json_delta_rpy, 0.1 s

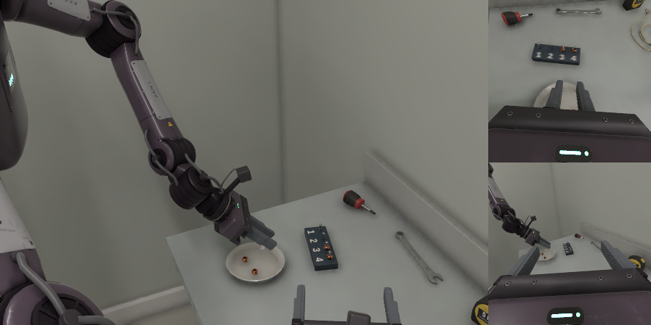R 521 -274 254, 39 92 -7, 92 -39 0, 110. L 526 90 82, 70 -14 -71, -19 -98 0, 24. Camera 250 -806 842, 22 83 -52, 96 -29 -6

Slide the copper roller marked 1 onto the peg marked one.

{"left": {"position": {"x": -15.9, "y": -0.2, "z": -5.8}, "rotation": {"roll": 0.0, "pitch": 0.1, "yaw": -2.1}}}
